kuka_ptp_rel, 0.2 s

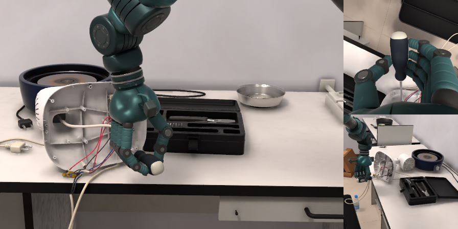R joints -54 44 92 8 57 -66, 378 442 90, -6 -22 -97, -41 89 -18, 24, tips 0 -23 145, 35 19 146, 12 20 146, -12 18 146, -35 16 146. Camera -571 403 510, 94 -1 -33, 0 -100 2

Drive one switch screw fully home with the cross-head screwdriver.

PTP_REL {A1 3.17, A2 -1.51, A3 2.67, A4 -7.64, A5 -3.86, A6 3.16}
GRIP(9.2)
